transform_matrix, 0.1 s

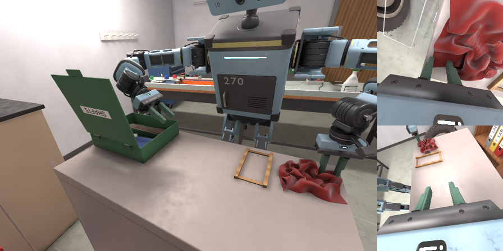R 468 -200 169, 1 82 -57, 100 -1 0, 43. L 339 345 14, 1 0 -100, 13 -99 0, 31. Base. Camera 943 169 420, -78 -45 -44, -48 88 -5
right matrix: 0.007 1.000 0.008 0.468 0.575 -0.010 0.818 -0.200 0.818 -0.001 -0.575 0.169; gripper: 0.043
left matrix: 0.991 0.131 0.005 0.339 0.131 -0.991 -0.002 0.345 0.005 0.003 -1.000 0.014; gripper: 0.031
base: 0.000 0.000 0.000

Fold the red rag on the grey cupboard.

right matrix: 0.007 1.000 0.008 0.468 0.575 -0.010 0.818 -0.199 0.818 -0.001 -0.575 0.170
left matrix: 0.990 0.140 0.006 0.339 0.140 -0.990 -0.002 0.345 0.005 0.003 -1.000 0.014
